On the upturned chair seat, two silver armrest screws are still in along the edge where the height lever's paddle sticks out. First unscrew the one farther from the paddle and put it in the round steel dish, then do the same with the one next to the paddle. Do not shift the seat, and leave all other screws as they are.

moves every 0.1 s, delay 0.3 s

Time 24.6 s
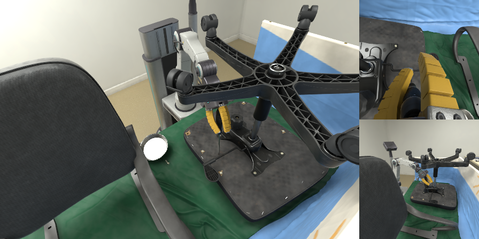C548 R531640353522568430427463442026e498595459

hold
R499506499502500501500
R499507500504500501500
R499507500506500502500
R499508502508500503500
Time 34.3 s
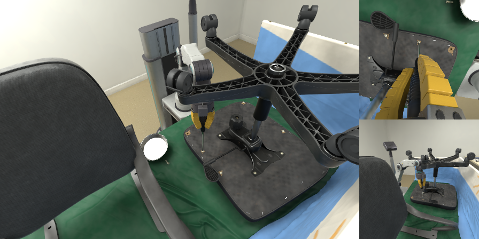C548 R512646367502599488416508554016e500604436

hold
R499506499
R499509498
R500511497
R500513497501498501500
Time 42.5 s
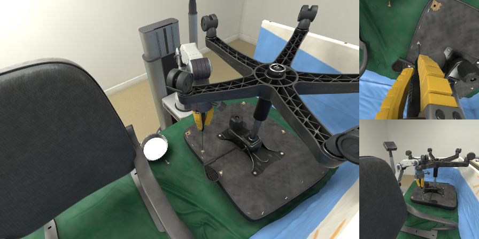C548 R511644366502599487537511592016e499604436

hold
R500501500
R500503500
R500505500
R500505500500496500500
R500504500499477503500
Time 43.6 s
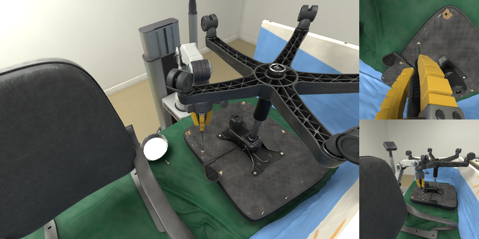C548 R511645366502599487494513599016e499604437

R499503500500444507500
R499503500500443507500
R499503499500443507500
R499503499500444507500
R499503500500444507500
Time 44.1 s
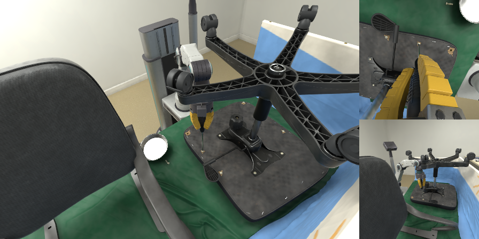C548 R511645366502599488411507545016e499604436

R499503500500444507500
R499503500500444507500
R499503499500444507500
R499503499499444507500
R500503500499444507500
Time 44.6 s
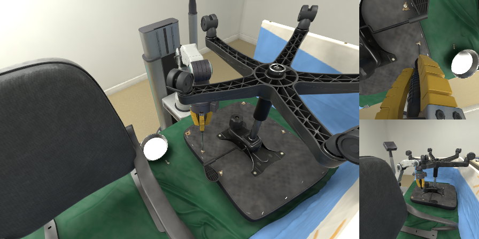C548 R511645366502599488416495446016e499604436

R500503500499444507500
R500503499499444507500
R500503499499444507500
R500503499499444507500
R500503499498444507500
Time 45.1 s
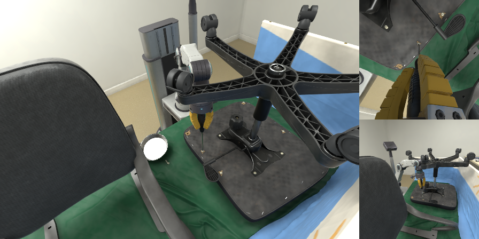C548 R511645366502599488504488401016e499604436

R500503499498443507500
R501503499498443507500
R501503499498448507500
R501503499499467504500
hold
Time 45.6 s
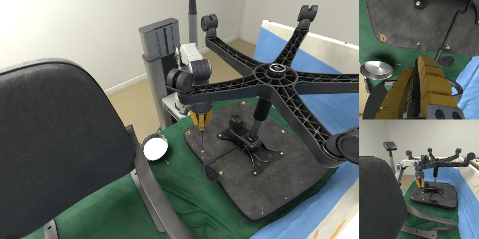C548 R511645366502599487589492454016e499604436

hold
R501504499500499500500
hold
hold
R501499499501505499500
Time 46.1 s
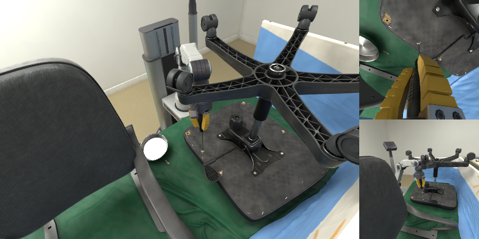C548 R511645366502599487600497492016e499604437

R501495499501513498500
R500494500501530496500
R500497501501546494500
R500499500502552493500
R500500500502553494500
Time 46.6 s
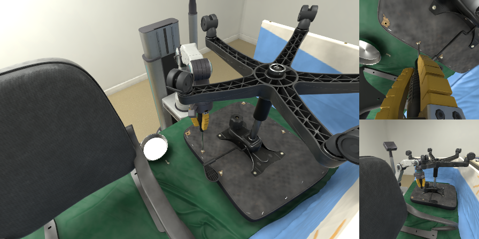C548 R511644366502599487597495477016e499604436

R499500500502554494500
R500500500502554494500
R500500499502554494500
R500500499502554494500
R500499500502554494500
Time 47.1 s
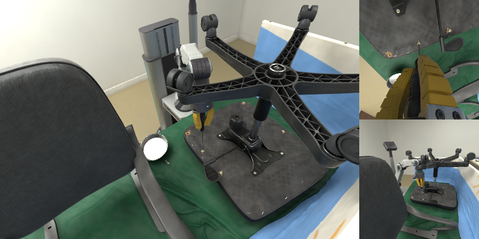C548 R511644366502599488534488407016e499604436

R500500501502554494500
R500500500501554494500
R500500500501554494500
R500500500501554494500
R500500500501554494500
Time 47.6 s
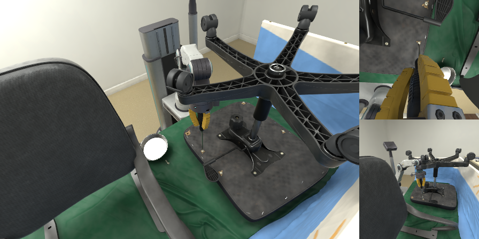C548 R511644366502599489438493422016e500605434

R500499500501554494500
R500499500501554494500
R501500500501554494500
R501500500501554494500
R500500500501554494500
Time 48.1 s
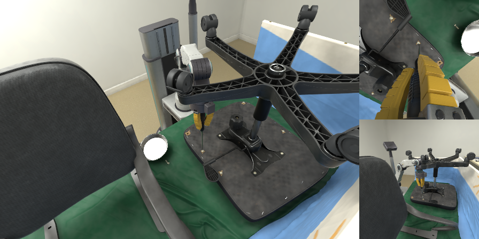C548 R511644366502599489401503512016e499605435

R500499500500554493500
R500499500500554493500
R500500500501554493500
R499501499501554493500
R499500499501550493500
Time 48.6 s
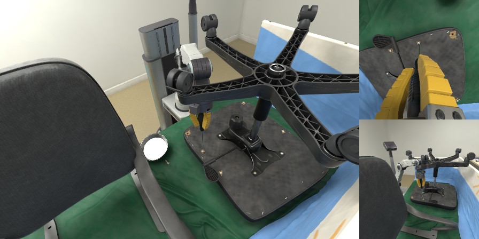C548 R511644366502599488459512590016e499605436

R500499500501532496500
hold
R500500500500502500500
hold
hold
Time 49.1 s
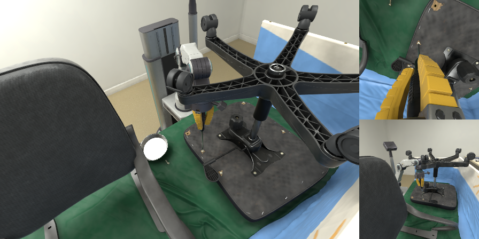C548 R511644366502599487536511592016e499604436

R499501500
R499503500
R500505499
R500506499500496500500
R500504499500477503500
